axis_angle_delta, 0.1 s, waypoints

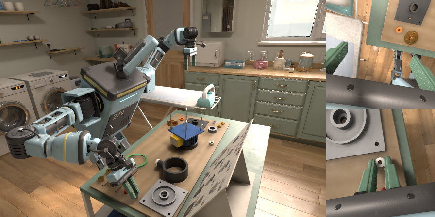R 514 -419 37, 48 1 -88, 2 -100 0, 14. L 388 380 361, 0 0 -100, 0 -100 0, 110. Base. Camera 931 -845 633, -49 78 -39, 86 52 -5

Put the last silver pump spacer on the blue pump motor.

right position: 0.3 1.4 3.3; rotation: 0.05 0.47 0.88 0.2; gripper: 0.6
left position: 0.0 0.0 0.0
base: 0.0 0.0 0.0
